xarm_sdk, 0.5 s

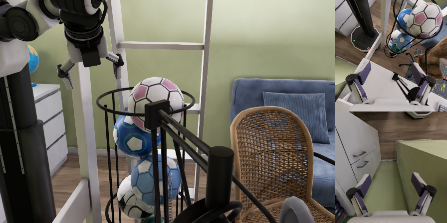R 644 -456 1178, 0 0 -100, 0 100 0, 96. L 323 533 1232, -58 -13 -80, -42 90 15, 96. Camera 904 752 1366, -94 -8 -33, -9 100 1
right.set_servo_cartesian([643.6, -456.1, 1177.9, -179.9, -0.1, -180.0])
right.set_gripper_position(850)
left.set_servo_cartesian([322.6, 533.1, 1231.8, 169.4, -35.1, -148.8])
left.set_gripper_position(847)

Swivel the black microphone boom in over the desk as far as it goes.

right.set_servo_cartesian([643.4, -455.9, 1178.1, -180.0, 0.0, -180.0])
left.set_servo_cartesian([320.7, 529.7, 1230.8, 169.5, -35.5, -148.7])
